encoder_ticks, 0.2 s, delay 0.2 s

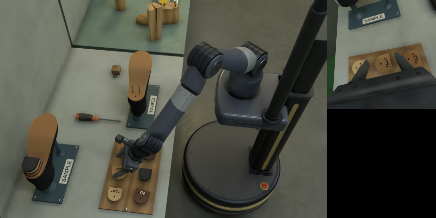R joints -51 61 66 -49 34 -98, 543 444 874, 60 6 -80, 10 -100 0, 76. Torso joints 526. Base. Camera 291 1036 2067, 7 -60 -80, -99 -13 0
1469,2745,2803,1491,2440,936,76,526,0,0,2048

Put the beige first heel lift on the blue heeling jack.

1465,2761,2787,1489,2440,941,76,526,0,0,2048
